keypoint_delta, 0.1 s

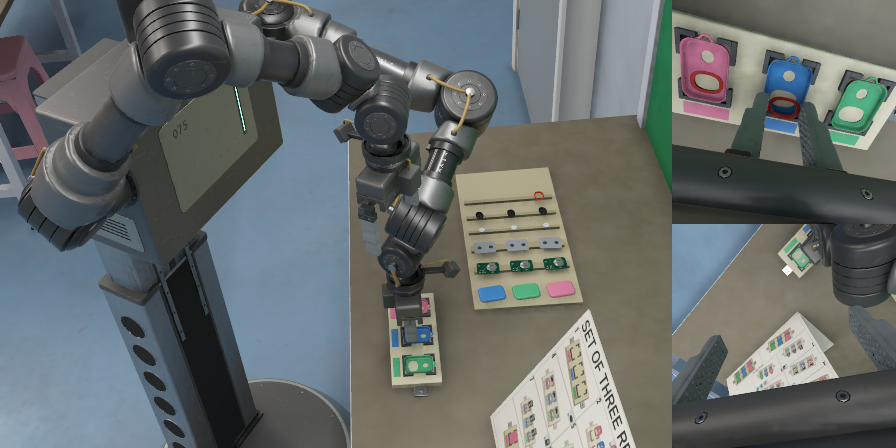R -15 928 994, 0 100 0, 52 0 85, 110. L -3 1309 1106, 0 100 0, 1 0 -100, 28. Camera 1349, -7 68 73, 99 11 0

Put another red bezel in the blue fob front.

R500500500500500501500500500 L500506500501500505501500496
